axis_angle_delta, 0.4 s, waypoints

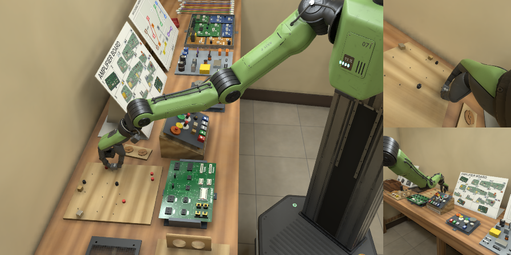R 676 -420 34, 4 5 -100, 74 -67 0, 8, tips 15 31 125, 16 64 125, 7 44 72, -10 41 64. Base. Camera 985 414 894, -46 -61 -64, -79 62 -2

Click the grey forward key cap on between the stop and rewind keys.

position: 2.2 1.7 0.1; rotation: 0.04 0.00 1.00 4.0; gripper: 0.0; thumb: 0.1 0.4 -0.1; index: 0.0 -0.4 -0.1; middle: 0.0 0.0 0.0; ring: 0.0 0.0 -0.1
base: 0.0 0.0 0.0
